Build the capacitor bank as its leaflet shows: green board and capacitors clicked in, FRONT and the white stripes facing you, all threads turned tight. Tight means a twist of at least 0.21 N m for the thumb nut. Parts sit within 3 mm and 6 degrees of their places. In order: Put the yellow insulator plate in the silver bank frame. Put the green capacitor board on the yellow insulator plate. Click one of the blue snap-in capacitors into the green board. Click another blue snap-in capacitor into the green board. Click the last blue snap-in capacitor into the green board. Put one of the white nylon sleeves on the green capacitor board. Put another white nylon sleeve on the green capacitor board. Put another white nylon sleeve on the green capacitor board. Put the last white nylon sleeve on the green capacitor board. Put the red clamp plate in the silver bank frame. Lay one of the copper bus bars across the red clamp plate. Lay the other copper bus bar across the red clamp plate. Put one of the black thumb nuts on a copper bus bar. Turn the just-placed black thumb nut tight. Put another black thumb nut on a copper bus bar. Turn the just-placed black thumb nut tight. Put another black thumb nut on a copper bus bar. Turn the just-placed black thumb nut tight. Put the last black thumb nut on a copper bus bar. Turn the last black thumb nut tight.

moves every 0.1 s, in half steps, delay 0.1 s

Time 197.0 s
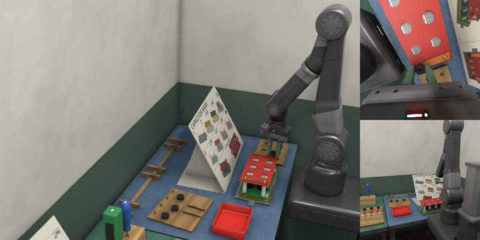C526 R595726640500600500427500568027e623585608

R500502500500608500500
R500502500500608500500
R500502500500608500500
R500502500500610500500
R500502500500610500500
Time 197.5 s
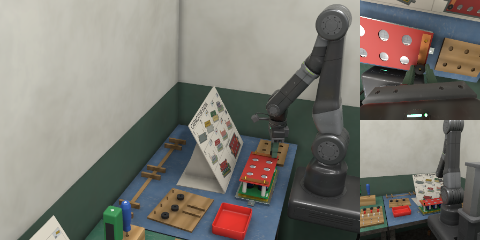C526 R595726640500600500516500599027e623585608

R500502500500608500500
R500502500500608500500
R500502500500608500500
R500502500500608500500
R500502500500608500500
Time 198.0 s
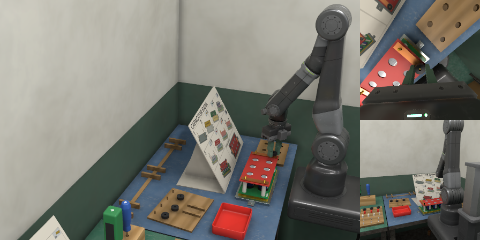C526 R595726639500600500591500541027e623585608

R500502500500608500500
R500502500500608500500
R498502501500610500500
R498502501500610500500
R498502501500608500500
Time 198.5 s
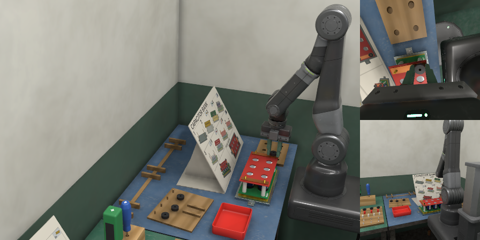C526 R595726640500600500585500447027e622585608

R500502500500608500500
R500502500500608500500
R501502502500608500500
R501502502500602500510
R500502500500566500509
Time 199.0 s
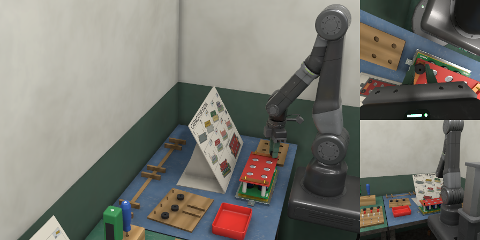C526 R595726640500600500504500400027e622585608

hold
hold
hold
hold
R500500500500494500500
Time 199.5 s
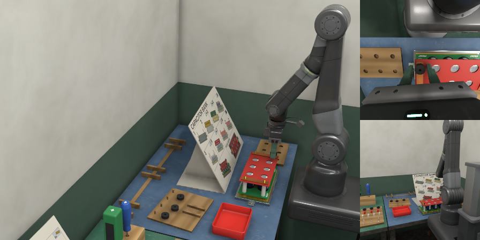C526 R595727640500600500475500403036e622585609

R500500500500458500500
R500500500500418500500
R500498500500396500500
R500498500500392500500
R500500500500394500500
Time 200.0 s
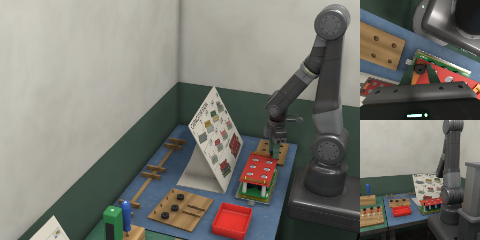C526 R595727640500600500524500403036e622585609

R500500500500394500500
R500500500500392500500
R500500500500392500500
R500500500500394500500
R500500500500394500500
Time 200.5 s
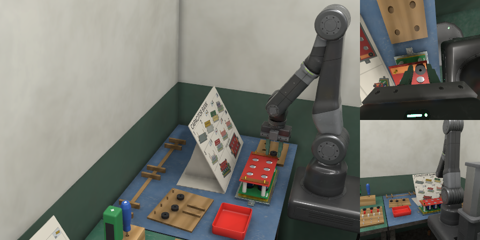C526 R595727640500600500594500467036e622585609

R500498500500392500500
R500498500500392500500
R500500500500394500500
R500500500500394500500
R499500498500394500500
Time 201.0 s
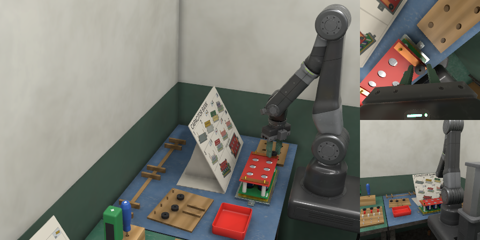C526 R595726640500600500580500560036e622585609

R501500497500392500500
R502500499500392500500
R500498500500394500500
R500498500500394500500
R500500500500392500500
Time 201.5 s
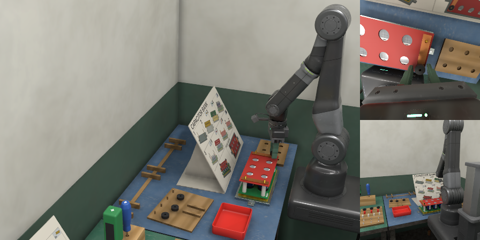C526 R595726640500600500495500600036e622585609

R500500500500392500500
R500500500500394500500
R500498500500394500500
R500500500500392500500
R500500500501392502500
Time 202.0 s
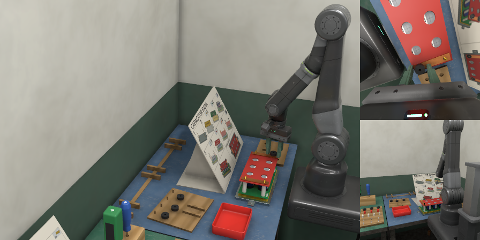C526 R595726640500600499414501551036e622585609

R500500500501394502500
R500498500500394500500
R500498500500392500500
R500500500500392500500
R502500499500400500500
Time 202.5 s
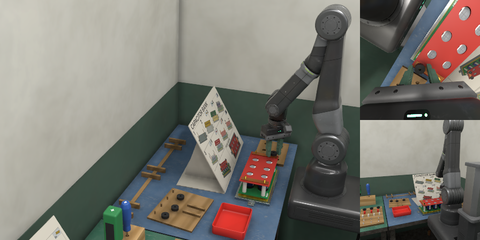C526 R595726640500600500410500456036e623585608

R500500500500438500500
R500500500500476500500
hold
R500500500500500500465
hold
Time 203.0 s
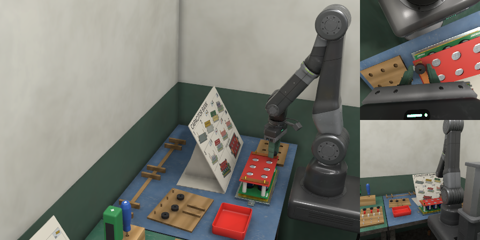C526 R595726640500600500441500419036e622585608

hold
hold
hold
hold
R502498499500544500500
R502500499500588500500
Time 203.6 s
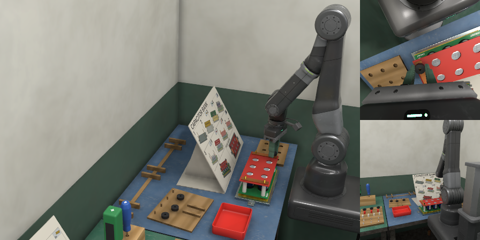C526 R595726640500600500441500420025e622585608

R502500499500606500500
R502498499500606500500
R499498498500608500500
R499500498500608500500
R499500498500608500500
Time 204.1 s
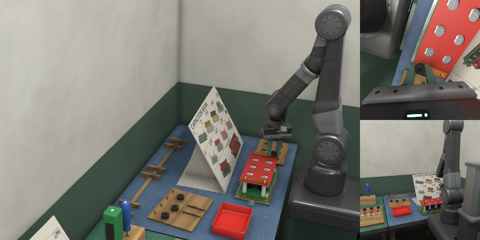C526 R595726640500600500400500497025e622585608

R499500498500606500500
R499500498500606500500
R497498499500608500500
R497498499500608500500
R497500499500606500500
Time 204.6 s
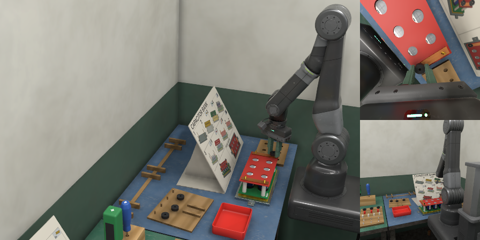C526 R595726640500600500442501581025e622585609

R498498501500606500500
R498498501500608500500
R498498501502608499500
R498498501502608499500
R498500501500606500500
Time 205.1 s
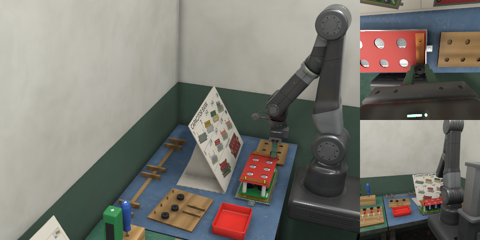C526 R595726640500600499536501593025e622585608

R498500501500606500500
R499500503502606499500
R499498503502608499500
R499498503500608500500
R499500503500606500500
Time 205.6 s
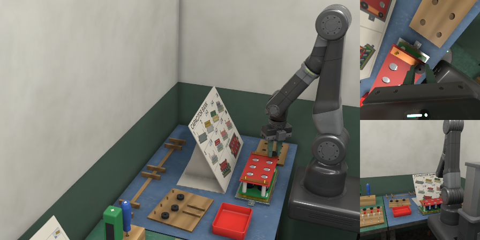C526 R595726639499600500598501522025e623585608

R499500503500606500500
R499500503499608498500
R501500502499608498500
R501500502499606498500
R501500502500606500500
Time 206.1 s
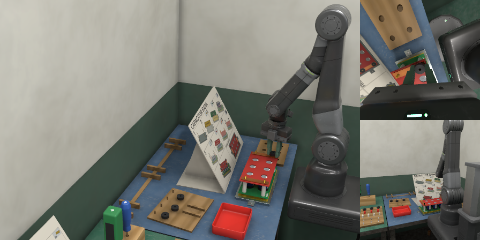C526 R595726639500600500572501431025e622585608

R501500502500606500500
R503500501500606500500
R503498501500600500510
R503498501500564500500
R502498499500524500500
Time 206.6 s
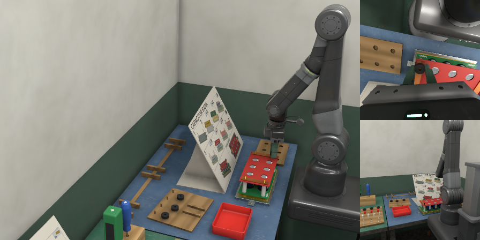C526 R595726640500600501485501401025e622585608

hold
hold
R500500500
R500500500498492501500
R500500500500456500500
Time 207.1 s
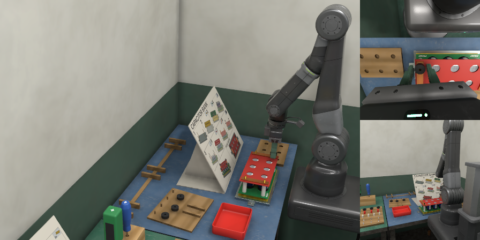C526 R595726640500600501474501403035e622585608

R500500500500418500500
R500500500500398500500
R500500500500394500500
R500500500500392500500
R500500500500392500500
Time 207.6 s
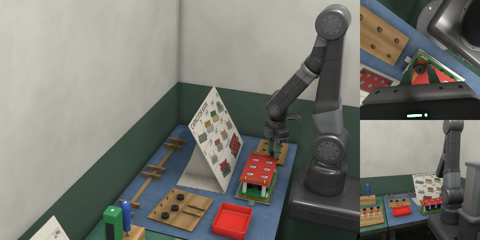C526 R595726640500600500542500409035e622585608

R500500500500392500500
R500500500500394500500
R500500500500394500500
R500498500500392500500
R500498500500392500500
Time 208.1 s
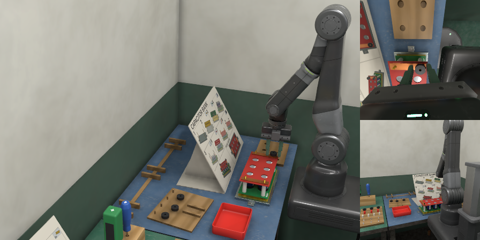C526 R595726640499600500599501485035e622585609

R500500500500394500500
R500500500502394499500
R499500498502392499500
R501500497500392500500
R500500500500394500500
